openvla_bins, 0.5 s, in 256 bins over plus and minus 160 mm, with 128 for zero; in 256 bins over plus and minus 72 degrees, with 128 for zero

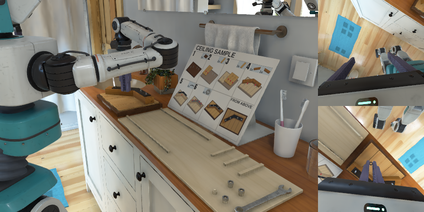R -141 -75 1152, 2 94 35, -91 -13 40, 12. L -646 -216 1184, 2 93 36, 90 14 -40, 128. Base. Camera 439, -1 -93 -36

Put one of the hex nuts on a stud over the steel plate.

89 99 204 128 100 117 19 128 128 128 128 128 128 255 128 128 128
